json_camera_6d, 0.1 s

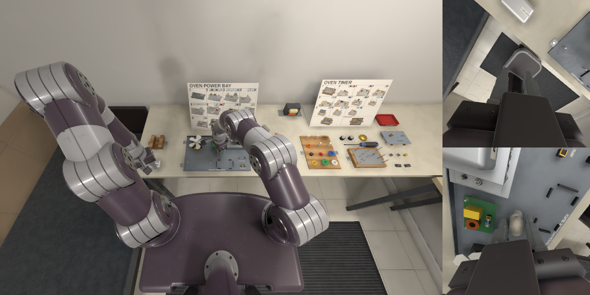R -11 18 981, 0 50 87, 47 77 -44, 33. L -329 92 757, 0 49 87, 88 -41 24, 29. Base. Camera 910, 0 -50 -87
{"right": {"position": [-0.011, 0.018, 0.981], "rotation": [0.883, -0.407, 0.235, 0.470, 0.765, -0.440], "gripper": 0.033}, "left": {"position": [-0.329, 0.092, 0.757], "rotation": [-0.476, -0.766, 0.432, 0.879, -0.413, 0.236], "gripper": 0.029}, "base": [0.000, 0.000, 0.000]}

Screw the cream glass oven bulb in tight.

{"right": {"position": [-0.011, 0.018, 0.980], "rotation": [0.566, -0.712, 0.416, 0.824, 0.492, -0.279], "gripper": 0.033}, "left": {"position": [-0.329, 0.092, 0.757], "rotation": [-0.476, -0.766, 0.432, 0.880, -0.413, 0.236], "gripper": 0.029}, "base": [0.000, 0.000, 0.000]}
